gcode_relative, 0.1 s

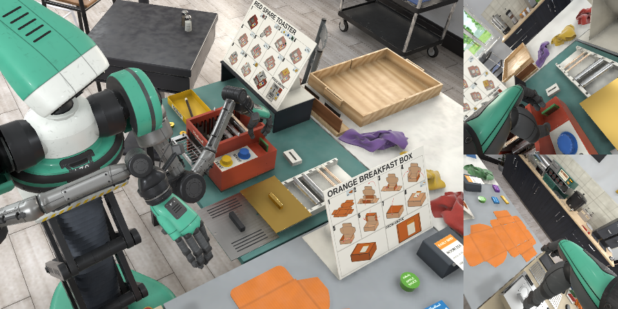R 481 87 431, 0 0 -100, 94 34 0, 96, tips 15 -12 123, 21 106 124, 4 106 125, -13 107 122, -28 104 102. L 64 639 190, -1 -1 -100, -8 -100 1, 33, tips 15 -23 124, 23 -71 125, 6 -71 125, -10 -40 66, -21 -39 60. Base. Camera 1060 -255 1320, -58 45 -68, 58 81 4

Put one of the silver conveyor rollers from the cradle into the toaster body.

T2 G91 G1 X19.5 Y10.9 Z-8.7 A0.0 B0.0 C0.0 S29.8
